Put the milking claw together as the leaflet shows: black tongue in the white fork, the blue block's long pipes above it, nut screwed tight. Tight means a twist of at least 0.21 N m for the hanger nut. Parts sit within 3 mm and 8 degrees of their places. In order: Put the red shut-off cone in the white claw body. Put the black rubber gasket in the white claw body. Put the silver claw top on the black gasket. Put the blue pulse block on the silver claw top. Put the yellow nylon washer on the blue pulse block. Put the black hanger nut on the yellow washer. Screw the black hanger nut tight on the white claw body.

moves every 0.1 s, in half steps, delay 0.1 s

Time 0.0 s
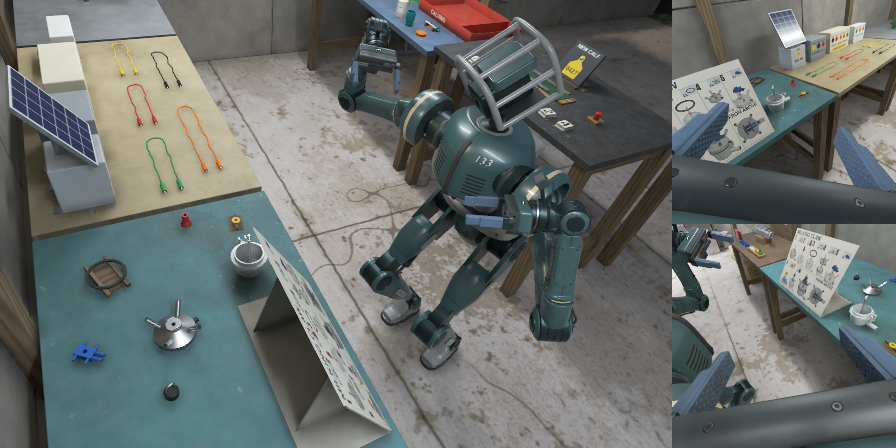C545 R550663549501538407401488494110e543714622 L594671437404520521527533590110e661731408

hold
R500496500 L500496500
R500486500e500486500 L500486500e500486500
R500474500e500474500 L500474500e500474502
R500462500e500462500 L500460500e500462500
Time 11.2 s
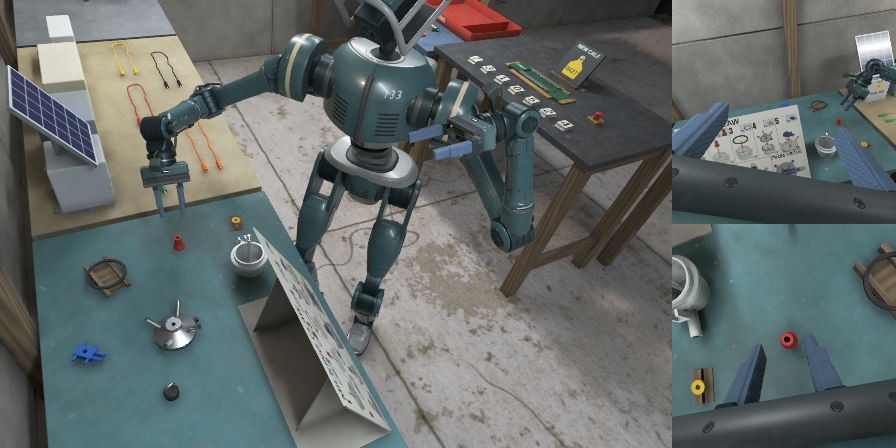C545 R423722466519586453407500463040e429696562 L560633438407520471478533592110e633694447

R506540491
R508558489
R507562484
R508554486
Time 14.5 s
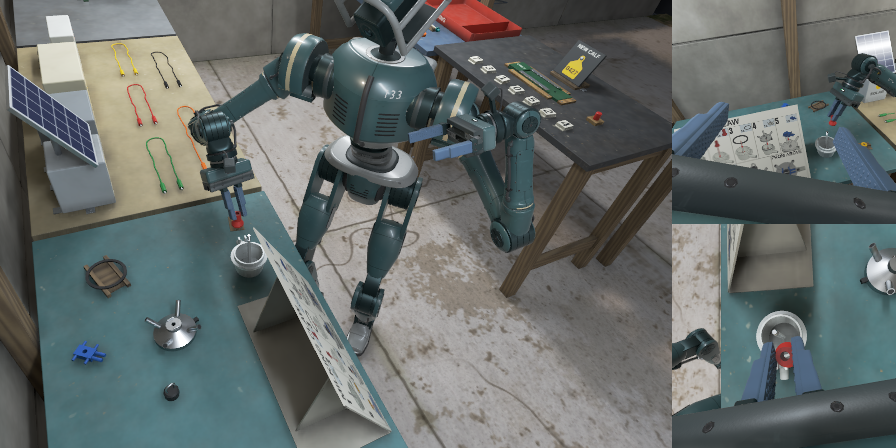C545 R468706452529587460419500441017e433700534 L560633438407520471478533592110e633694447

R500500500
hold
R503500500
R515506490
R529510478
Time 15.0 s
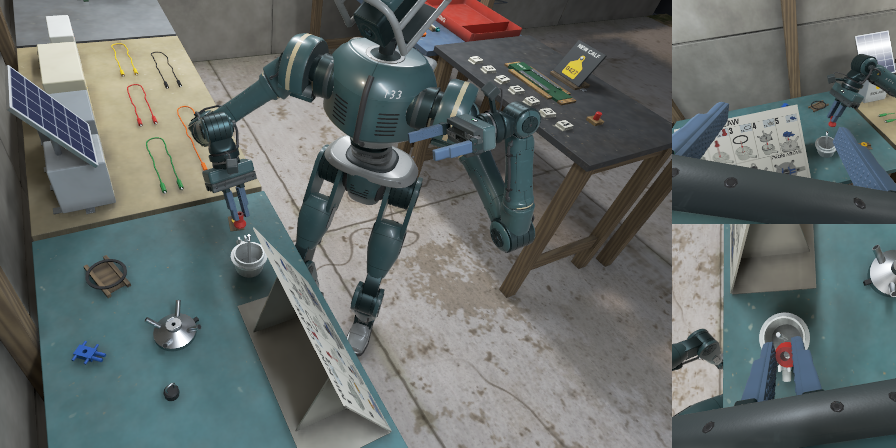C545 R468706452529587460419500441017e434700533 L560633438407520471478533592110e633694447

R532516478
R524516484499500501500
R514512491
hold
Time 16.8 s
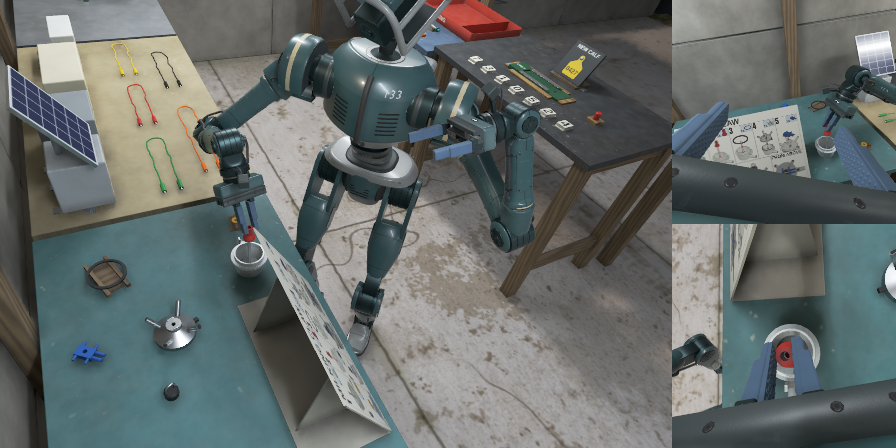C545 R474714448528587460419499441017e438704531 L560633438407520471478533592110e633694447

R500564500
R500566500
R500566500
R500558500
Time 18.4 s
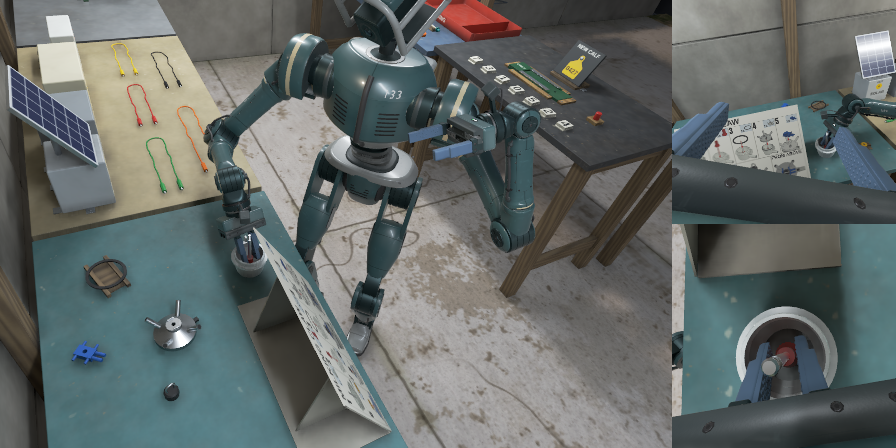C545 R474740448528587460419499441024e442712540 L560633438407520471478533592110e633694447

R499478501
R494454506
R490434510
R488420516e480478492
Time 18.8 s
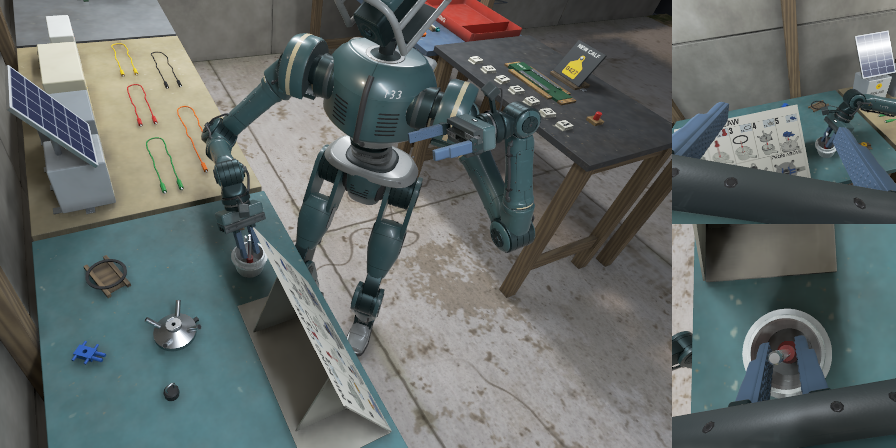C545 R474733449528587460419499441024e441710540 L560633438407520471478533592110e633694447

R486416520e480478492
R486420520
R489436517
R492454511
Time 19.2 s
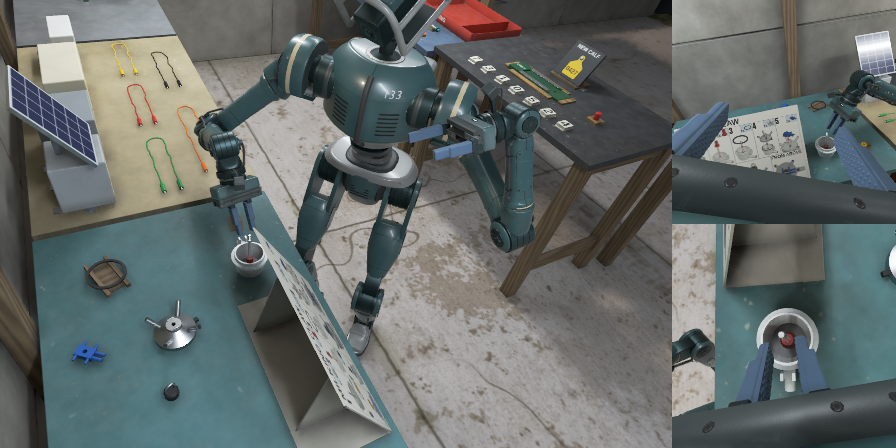C545 R471716452528587460419499441024e436705538 L560633438407520471478533592110e633694446

R496476504
hold
hold
hold
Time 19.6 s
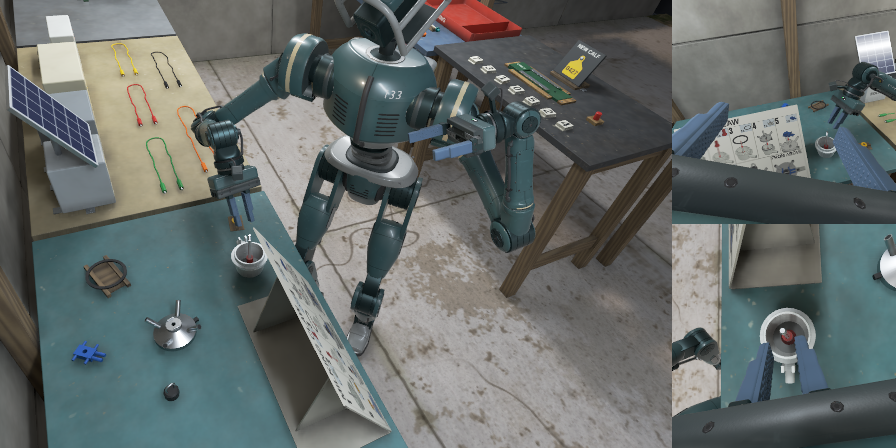C545 R470712454528587460419499441024e434703537 L560633438407520471478533592110e633694446

R480490497499508499500
R459478494497518500497
R438468490497528500500
R425464488494534500500
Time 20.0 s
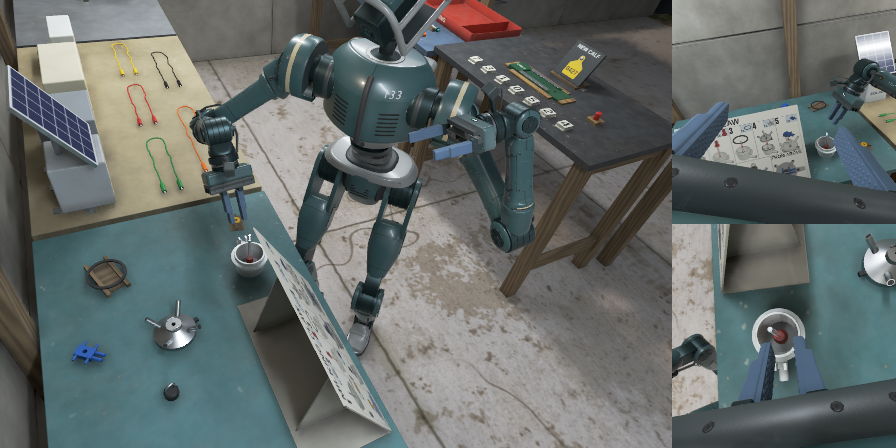C545 R465709453525587457415499448021e433702538 L560633438407520471478533592110e633694446

R416466489494536500500
R415472490494536500500e490488510
R414478489494536500500
R414486489494536500497
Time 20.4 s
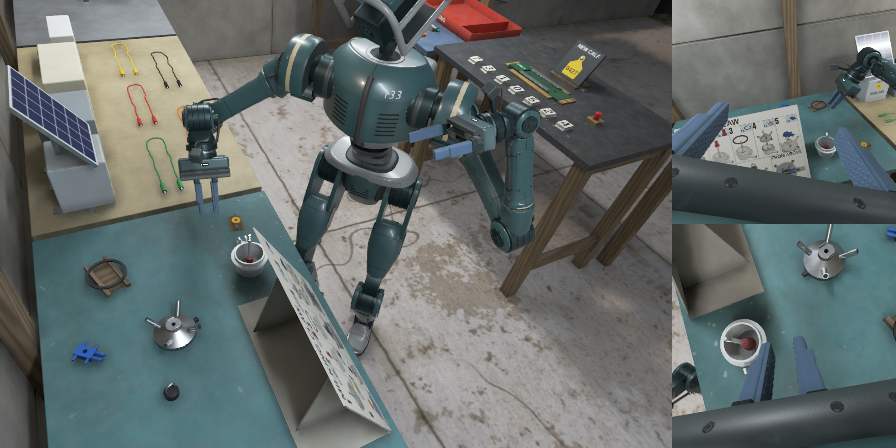C545 R447702450513585448404498472021e430698540 L560633438407520471478533592110e633694446

R411490489496536501500
R411496489496536501500
R409504490493536502500
R409512490493536502500
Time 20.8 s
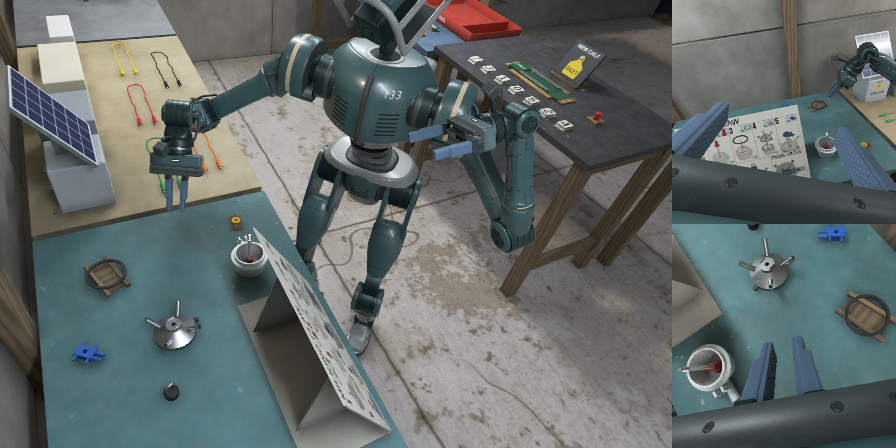C545 R429700448498583444400497498018e429696542 L560633438407520471478533592110e633694446

R411520491494536500500
R411526491494536500500e506508500
R412534493494536500500e508512497
R414542491496536501500
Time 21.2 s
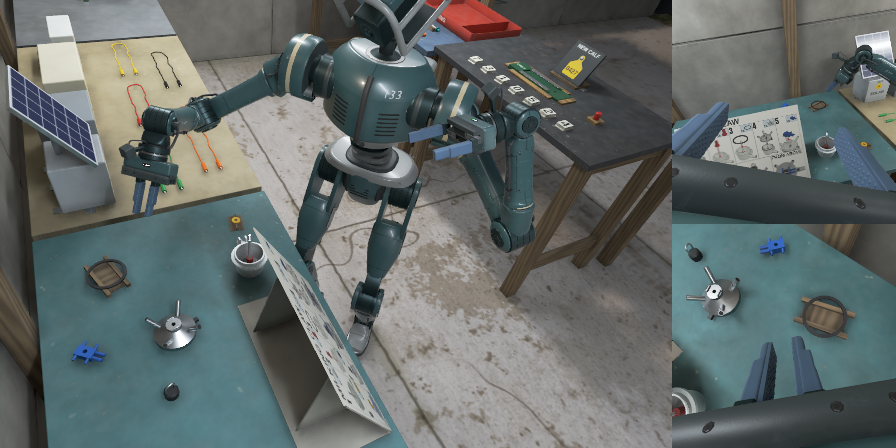C545 R409705446484580443403498524018e429696543 L560633438407520471478533592110e633694446

R415552493496536501500
R418560493493534502500
R422566494493534502500
R428566494496532501500
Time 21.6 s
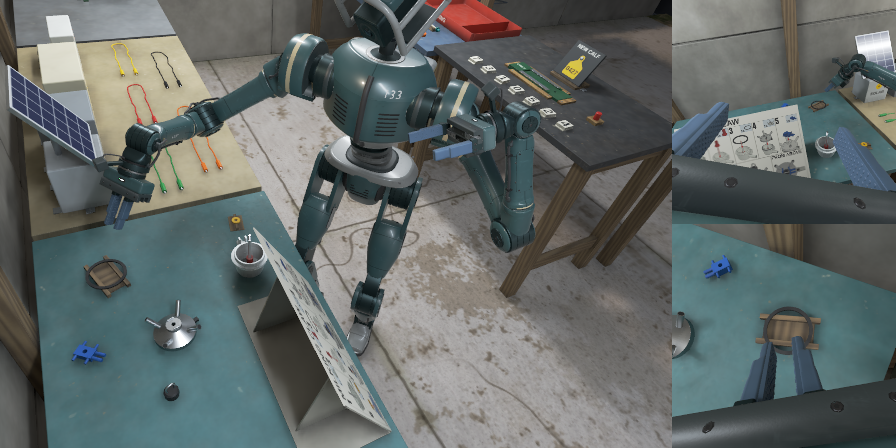C545 R391716445469578446412499548018e431699542 L560633438407520471478533592110e633694446

R443556495497526500500
R462542496497518500500
R480522497
hold
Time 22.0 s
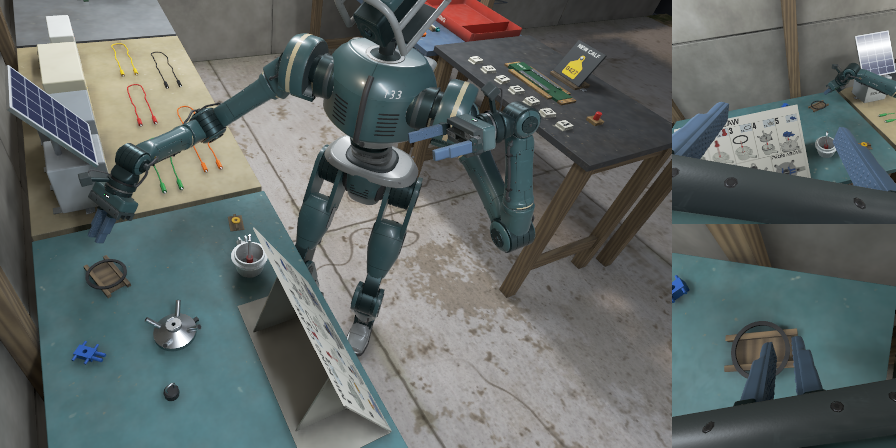C545 R381727444461577450422500562018e433701538 L560633438407520471478533592110e633694446

hold
hold
hold
R500520494
R497540489
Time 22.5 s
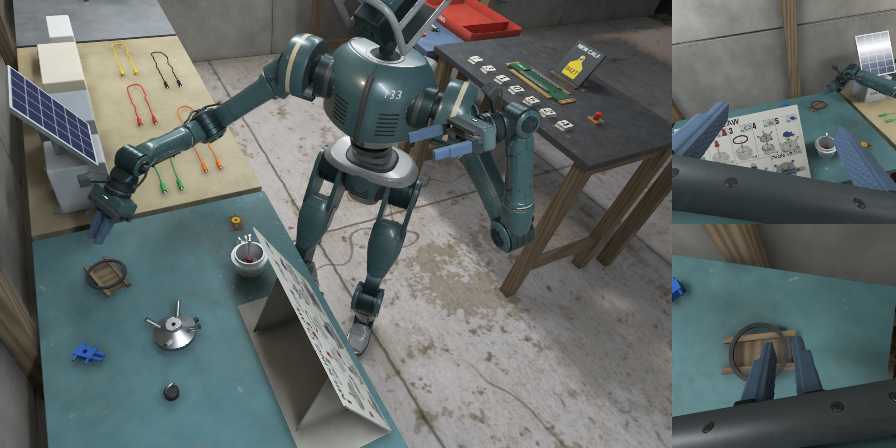C545 R380727444460577450422500563018e433701538 L560633438407520471478533592110e633694446

R496556485
R494558483499502501500
R493550485
R493538487
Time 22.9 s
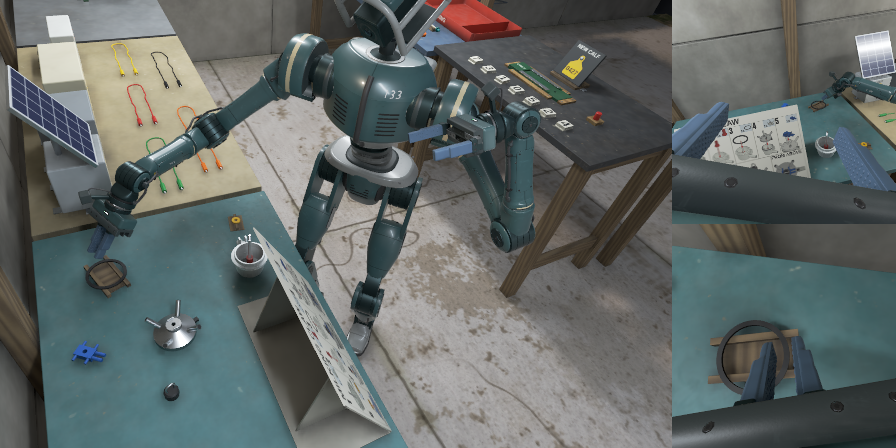C545 R379739441460577450423500563018e436704535 L560633438407520471478533592110e633694446

R491528492
R494524492
hold
R499504499
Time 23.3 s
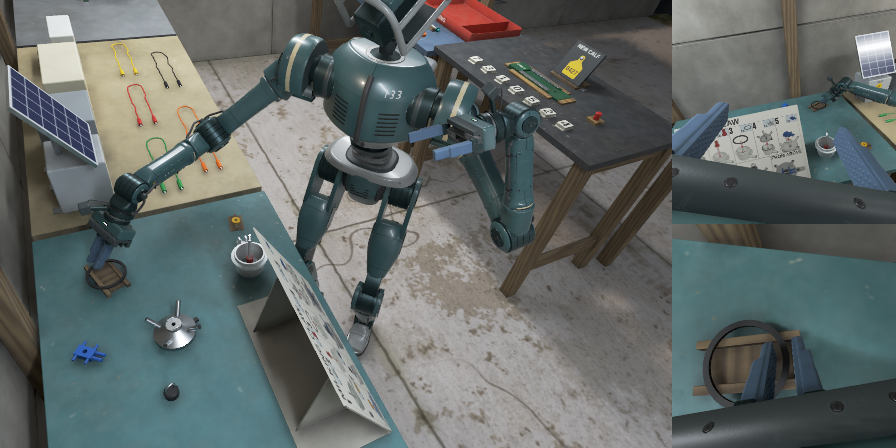C545 R377745439459577450423500563018e437704532 L560633438407520471478533592110e633694446

hold
hold
hold
R500500500500498500482
hold
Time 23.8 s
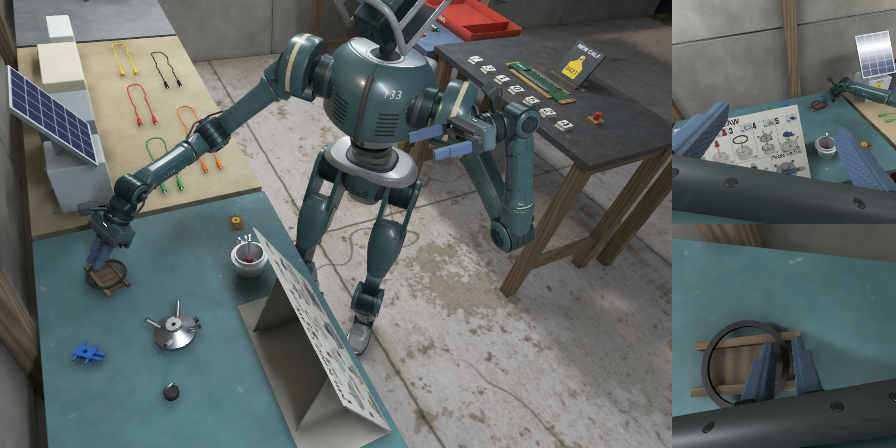C545 R377745439459576450423500563018e437704531 L560633438407520471478533592110e633694446

hold
hold
R500496500
R500474500
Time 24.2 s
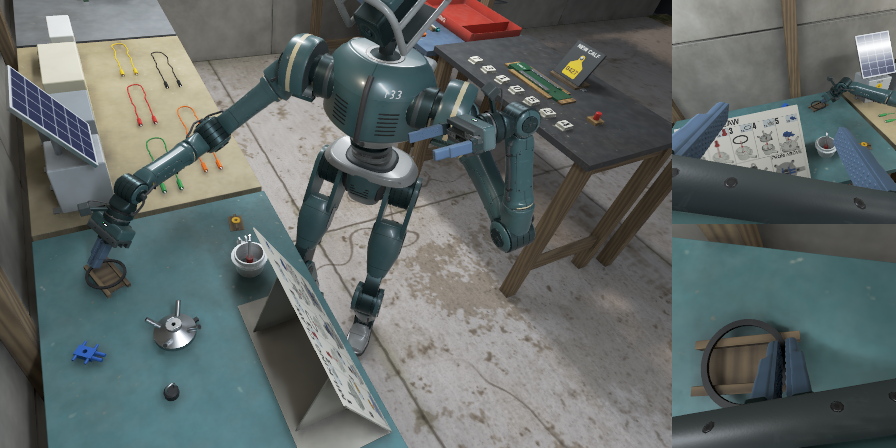C545 R377745439460576450422500563006e437704532 L560633438407520471478533592110e633694446

R500446500500498500500e493490502
R507420498500488500500e485482507
R517406497501476499500e478476512
R530402498501466499500
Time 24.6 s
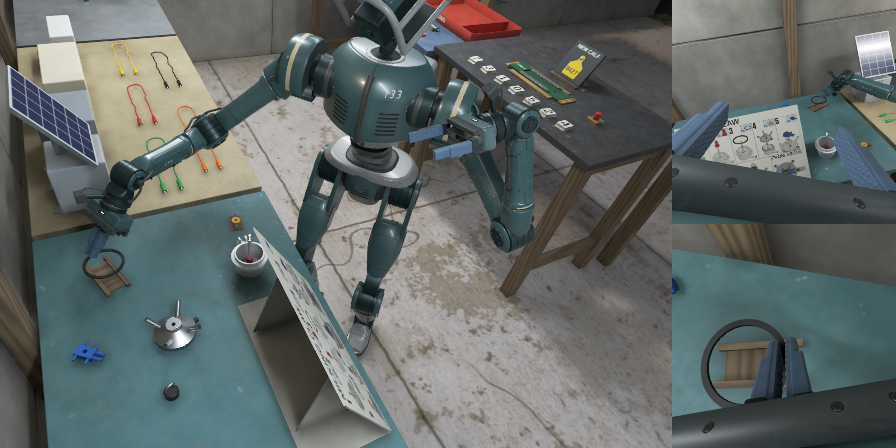C545 R378733439463576447419500558006e435702532 L560633438407520471478533592110e633694447

R544406498500462500500
R559416499500462500500
R571428499500462500500
R582440499501460499500
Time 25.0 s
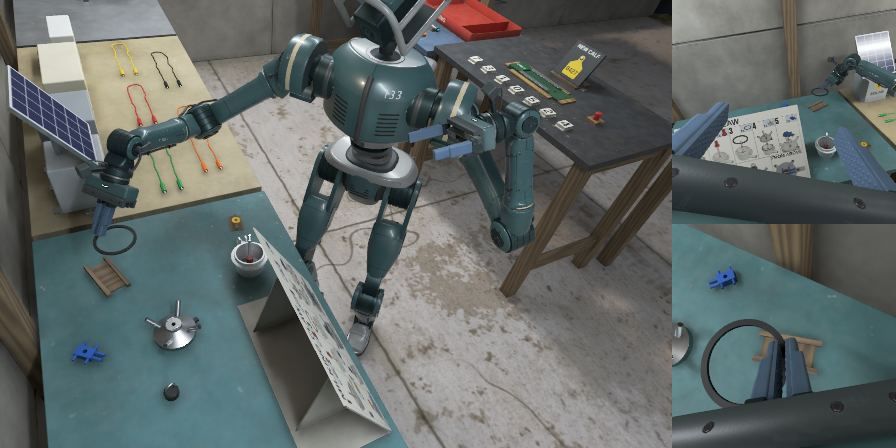C545 R389713438478576439406500534006e430697536 L560633438407520471478533592110e633694446

R591452501500460497500
R599464501500462497500e502502507
R605474501501462499500e506508503
R610482501500460500500
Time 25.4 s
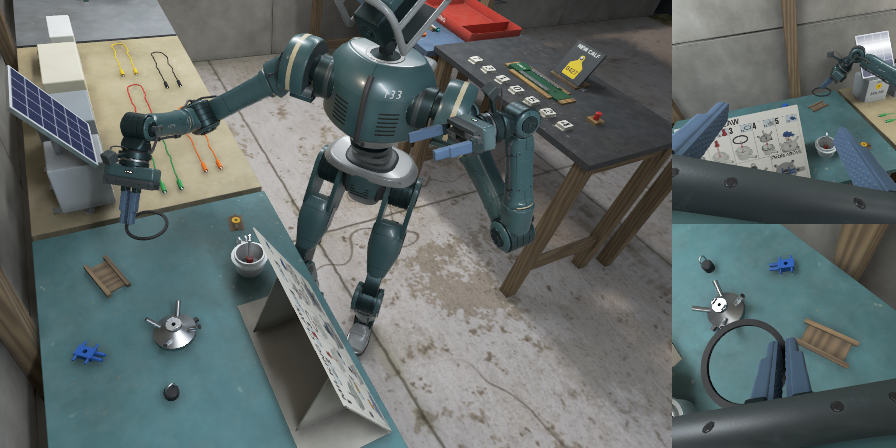C545 R408704439496577436400500506006e429695538 L560633438407520471478533592110e633694446

R613492504499460499500
R615502505500462497500
R613510504501462499500
R613520504501460499500e517522491
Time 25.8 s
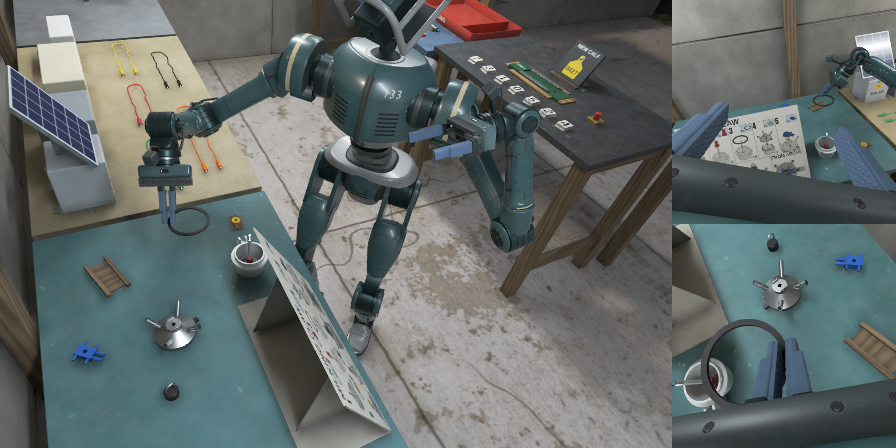C545 R432702439514577437402500478006e430697539 L560633438407520471478533592110e633694447

R609526505500460500500e521526490
R601532505499462499500
R592534506500464497500
R574532505501470499500
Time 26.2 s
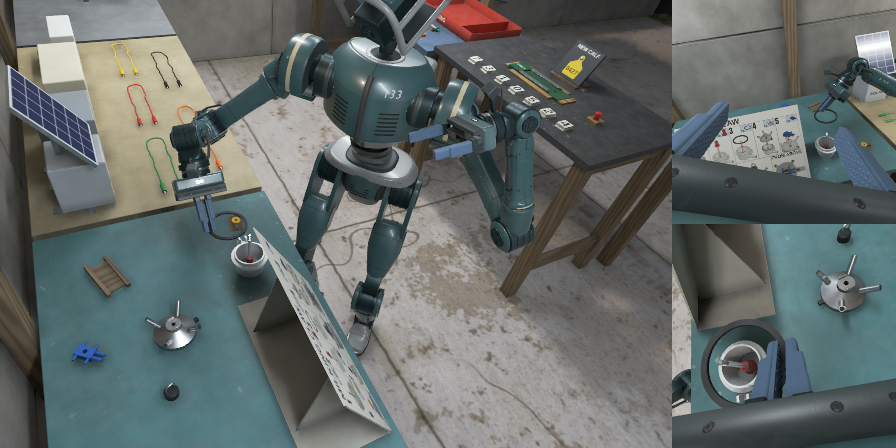C545 R454708440531576444412500452006e434702537 L560633438407520471478533592110e633694447

R551524502500478500500
R525514502
R509506503500496500500
hold
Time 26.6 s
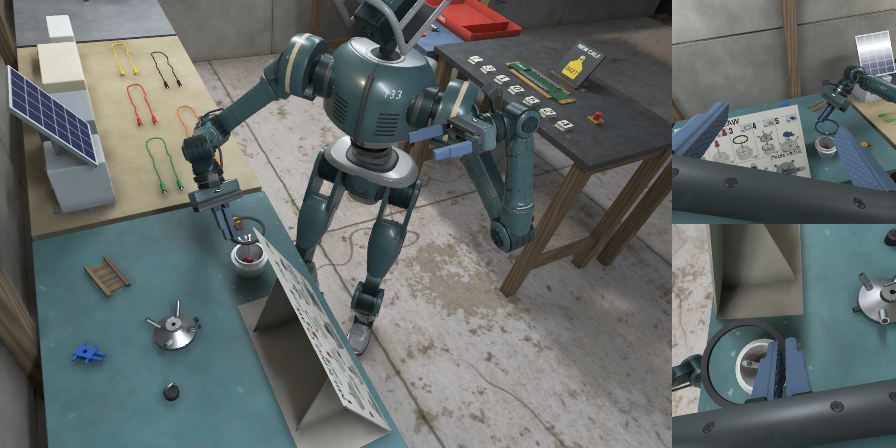C545 R464713441538576448419500441006e436705536 L560633438407520471478533592110e633694447

R499500499
R500504500
R507520501
R513540504497500500500
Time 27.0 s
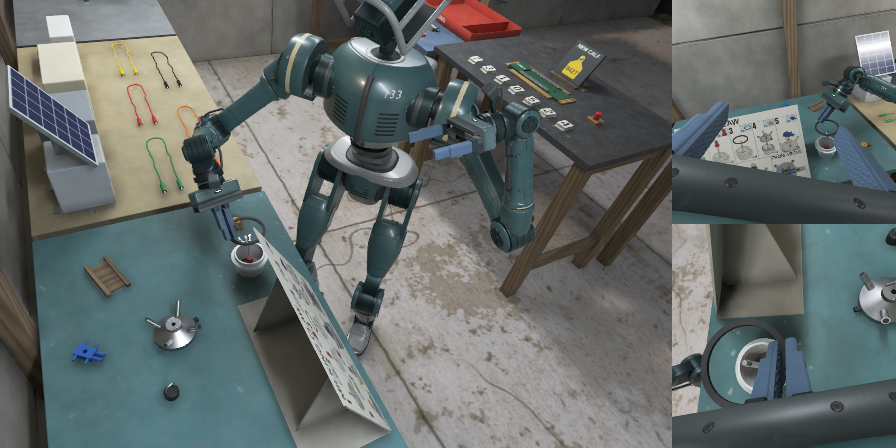C545 R464713441539577449420500440006e436705536 L560633438407520471478533592110e633694447

R511556503
R504564501499500501500
R501562501
R500550500e514520514
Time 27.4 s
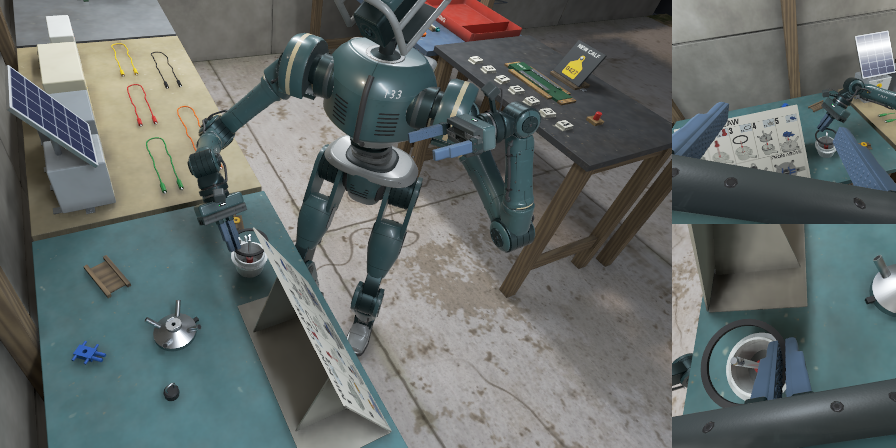C545 R465725441538576448420499440006e439708540 L560633438407520471478533592110e633694447

R500528500
R500510500
hold
hold
R500502500
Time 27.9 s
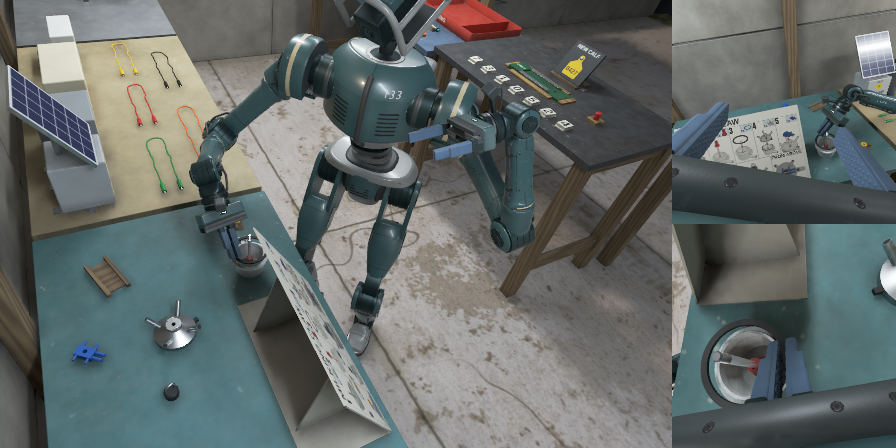C545 R466731441538576448420499440006e441711542 L560633438407520471478533592110e633694446

R500506500
R500510500
R500508500
hold
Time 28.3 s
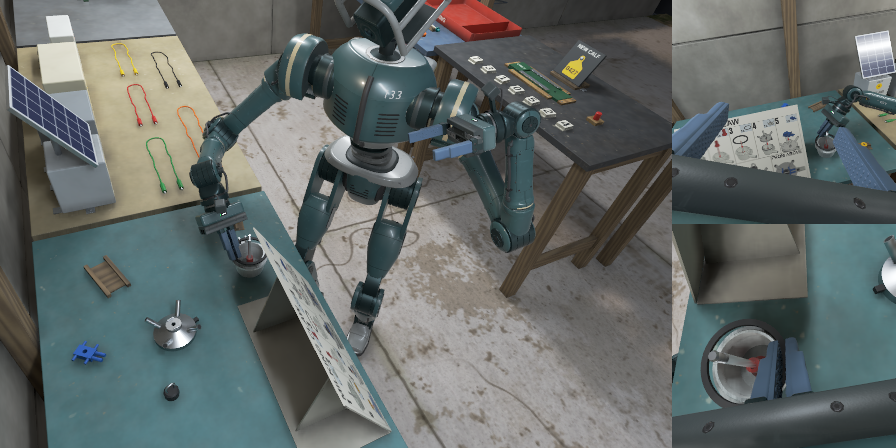C545 R465732441538576448420499440006e441711542 L560633438407520471478533592110e633694446

hold
R500500500500500500510
R500500500500500500508
hold
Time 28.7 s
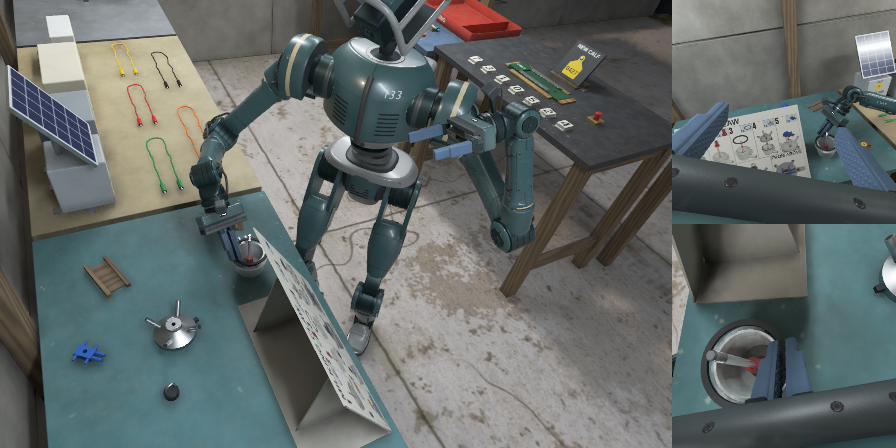C545 R465732441538576448420499440010e441711542 L560633438407520471478533592110e633694446

hold
hold
R499486501
R496466507
R489448514
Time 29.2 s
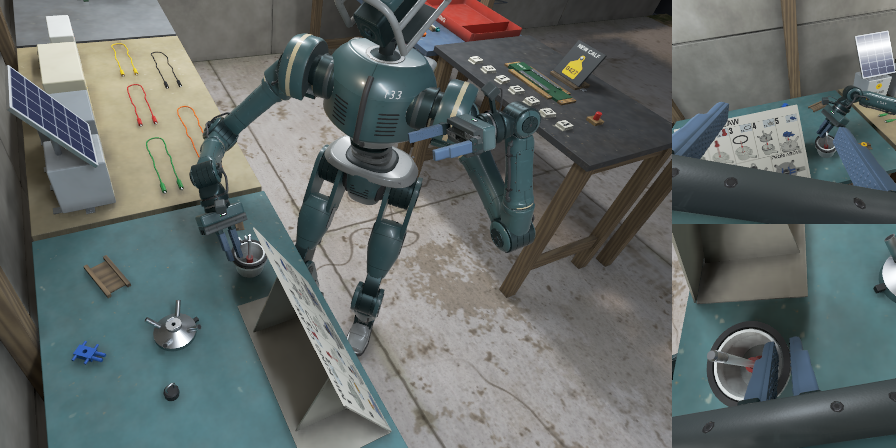C545 R465731442538576448420499440014e441711542 L560633438407520471478533592110e633694446

R482438524
R481444526
R483456523
R490474513
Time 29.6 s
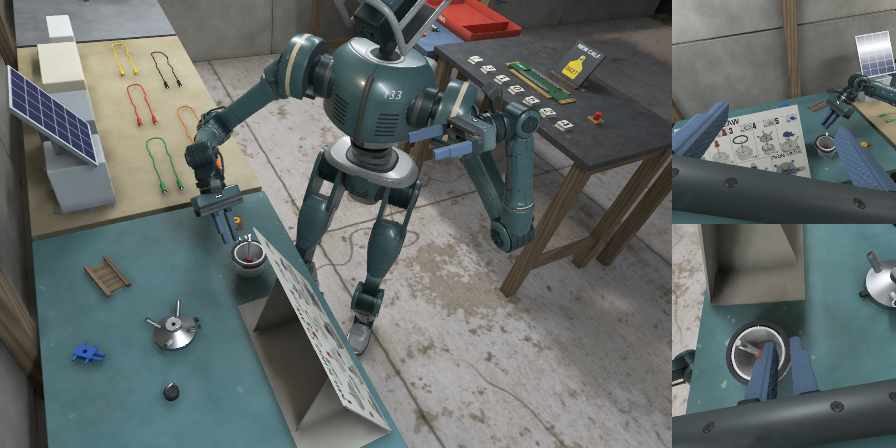C545 R462720446538576448420499441014e436707544 L560633438407520471478533592110e633694446

hold
hold
hold
R496474493500508500507
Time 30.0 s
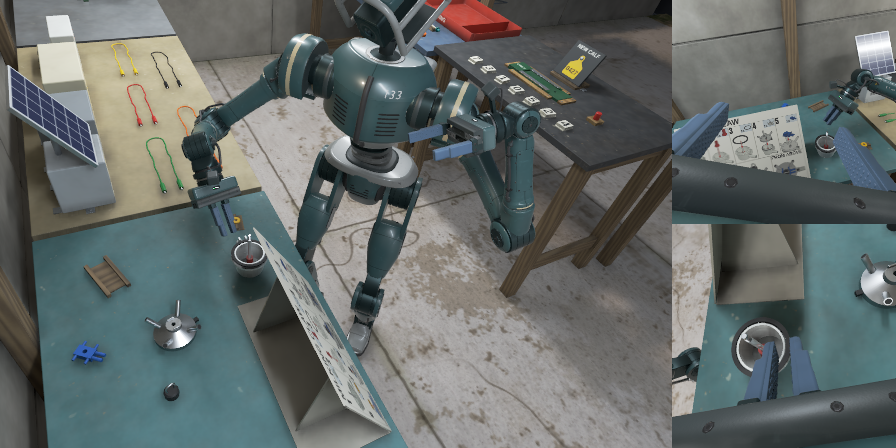C545 R461716448538576448420499440014e435705545 L560633438407520471478533592110e633694446

R493446485500518500519
R487426471500528500500
R479424455500534500521e499482438
R471432438500536500500
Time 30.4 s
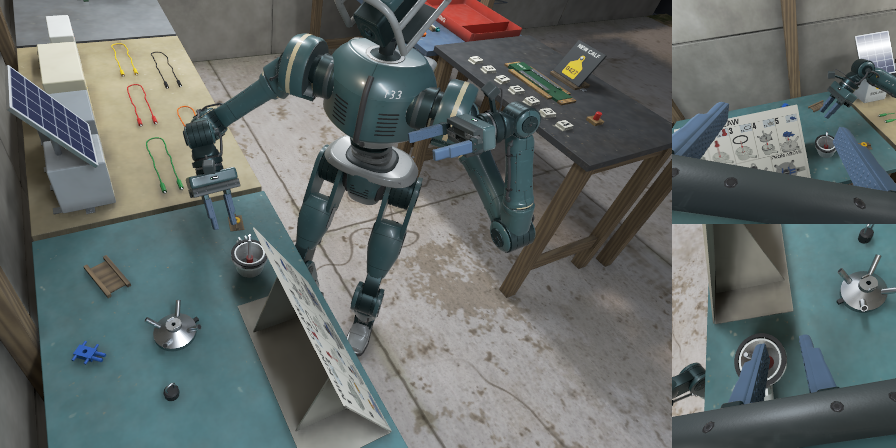C545 R459705443530576443412499453037e434703540 L560633438407520471478533592110e633694446

R465448424500538500509
R460468414500538500500
R458488412500538500500
R456510410500536500500
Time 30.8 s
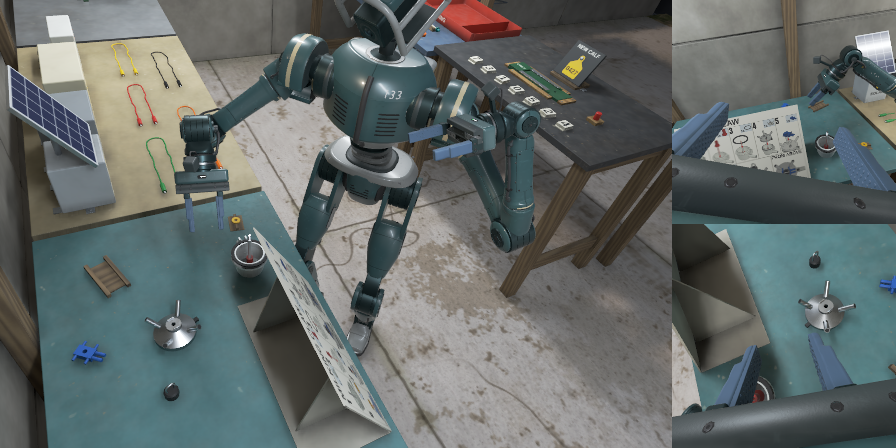C545 R452695427514576437402500478050e435698524 L560633438407520471478533592110e633694446

R458528412499536501500
R462550419499538501500
R466568431499538501500
R472584448500534500500e541524475
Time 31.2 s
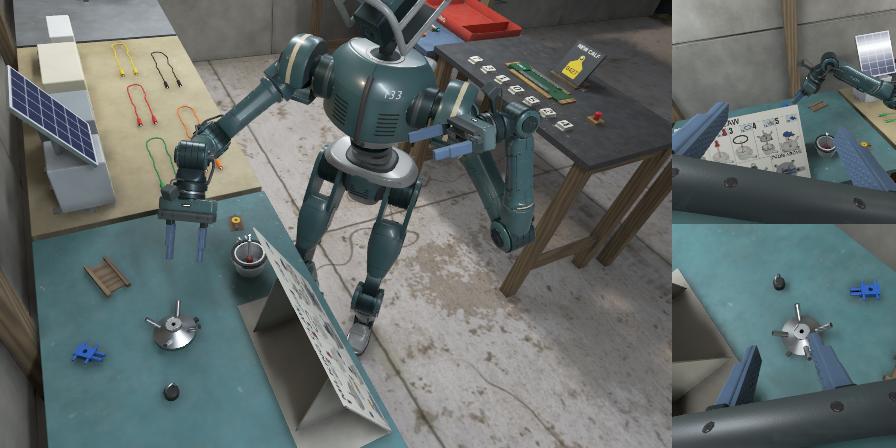C545 R443702409497577436400500505050e440695512 L560633438407520471478533592110e633694446

R480592464500530500500
R487582479499524501500
R493562490499518501500e511516503
R497536497e501506504
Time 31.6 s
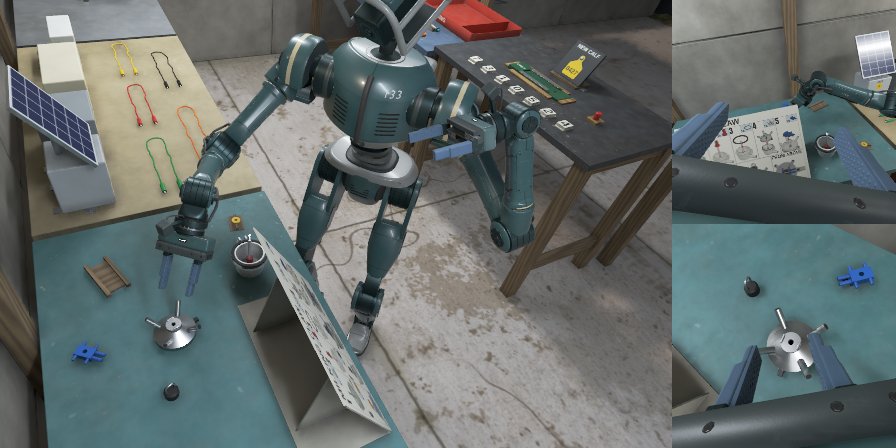C545 R439719402484577438403500526050e448700508 L560633438407520471478533592110e633694447

hold
hold
R500500500500500500500
R501504499
R498520493500502500500e497496497
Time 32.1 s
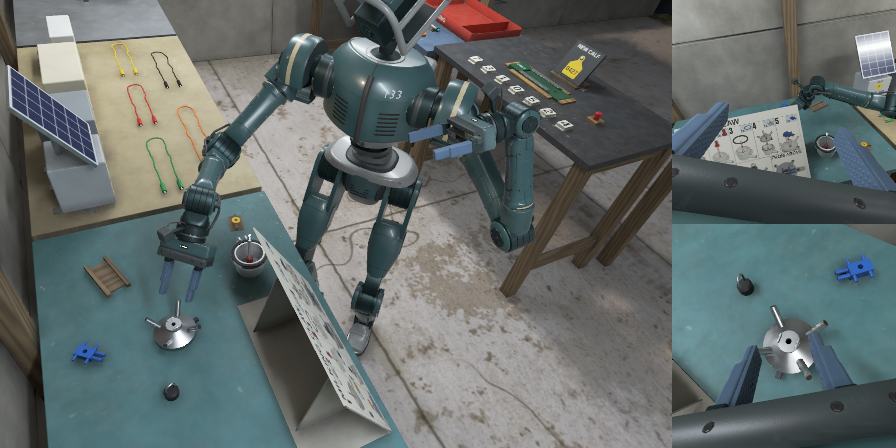C545 R439722402482577438404500528050e448701508 L560633438407520471478533592110e633694447

R496538485500504500500e497492494
R493552479500504500500
R493558476500504500500
R494552480e511498486
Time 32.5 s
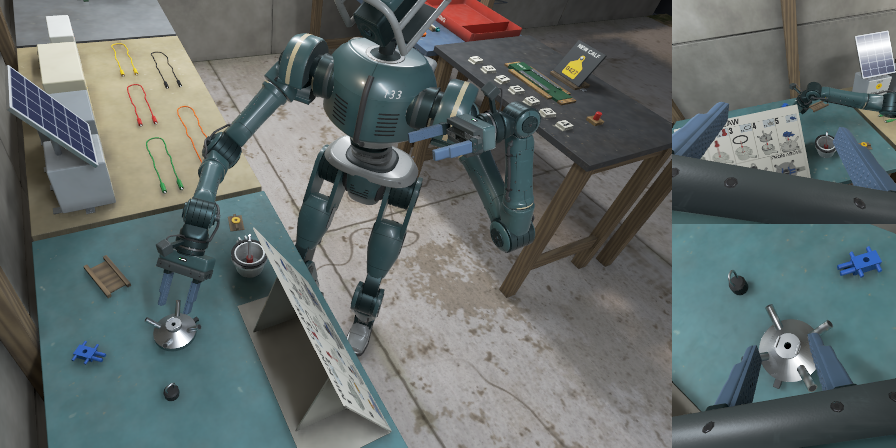C545 R438730399481577439405500530050e448700507 L560633438407520471478533592110e633694447

R496538485e503490489
R496528487e503490489
R497524489
R497516494
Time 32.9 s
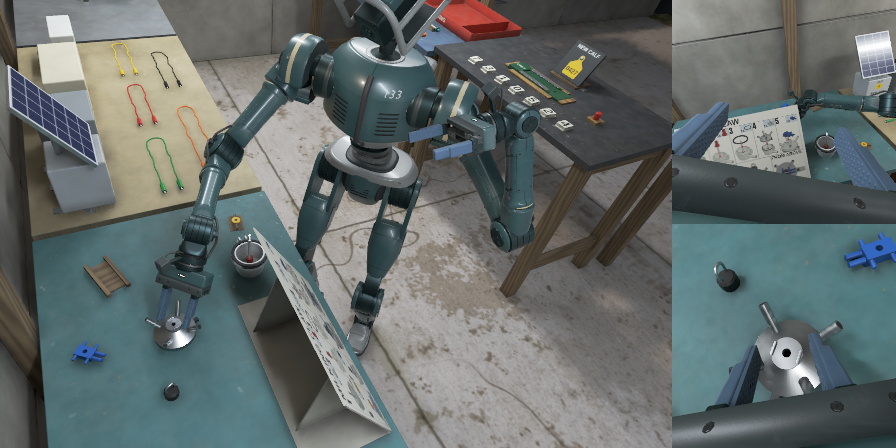C545 R437738395480577439405500531050e450699504 L560633438407520471478533592110e633694447

hold
hold
hold
R500500500500500500469
hold
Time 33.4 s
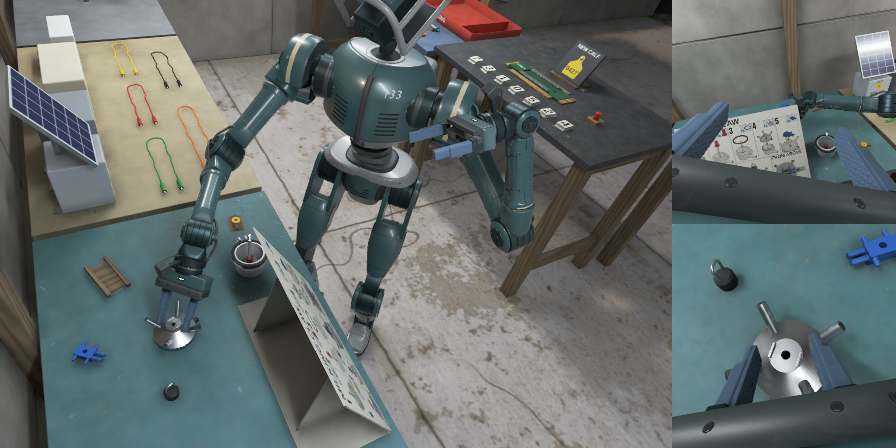C545 R436740395480577439405500531050e451699503 L560633438407520471478533592110e633694447

hold
hold
hold
hold
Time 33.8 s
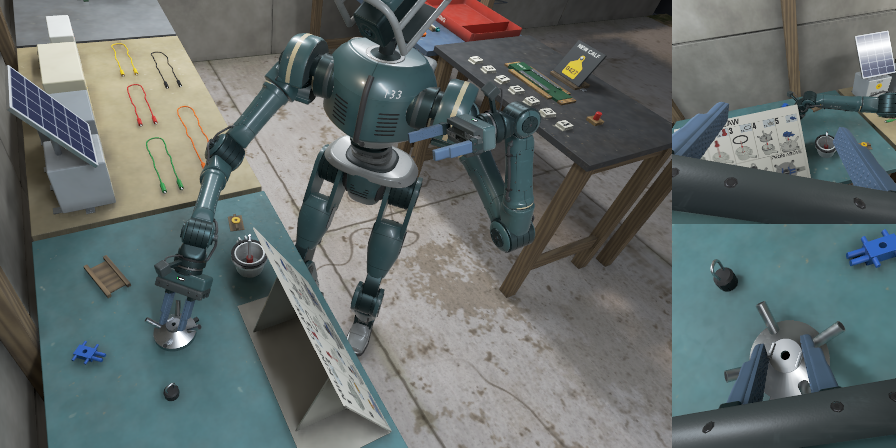C545 R436740395480577439405500531034e451699503 L560633438407520471478533592110e633694447

R500496500
R500476500
R500454503500496500500
R502446518500484500500
R505454535500472500500
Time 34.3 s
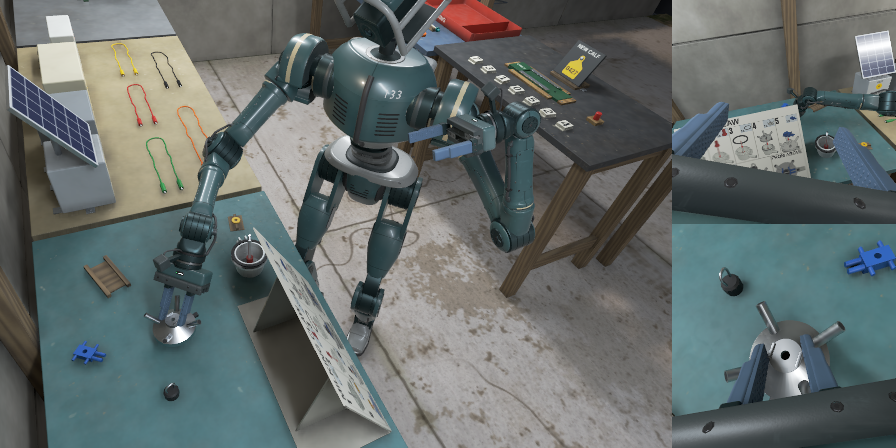C545 R437734395481577439404500529034e450697504 L560633438407520471478533592110e633694447

R505464544500466500500
R505470547500464500500
R506472548501462499500
R508472549501460499500
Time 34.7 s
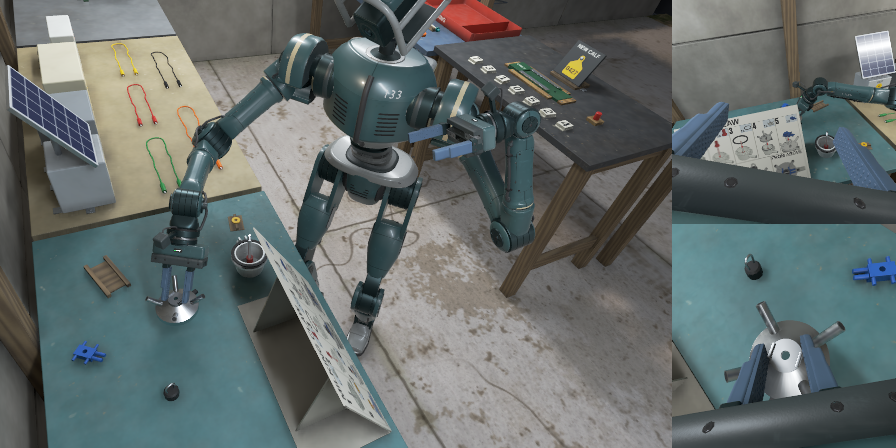C545 R438726405497577436400500505034e441697513 L560633438407520471478533592110e633694447

R508472549500462500500
R508472549500462500500
R508472549500462500500
R505470549501462499500
